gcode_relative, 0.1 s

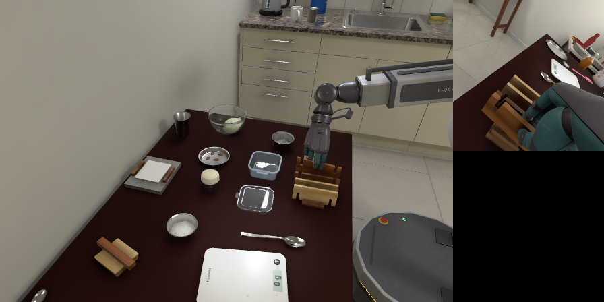R 527 280 87, 0 -3 -100, -13 99 -3, 4, tips 16 40 121, 23 60 122, 6 58 123, -8 30 71, -17 30 62. Base. Camera 458 1206 768, 33 -74 -58, -91 -40 0

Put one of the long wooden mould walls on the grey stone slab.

G91 G1 X0.3 Y-0.1 Z11.8 A0.0 B0.0 C0.0 S0.0
M100 (ring) 0.0 -0.3 -1.1
M100 (little) 0.2 0.3 -1.6
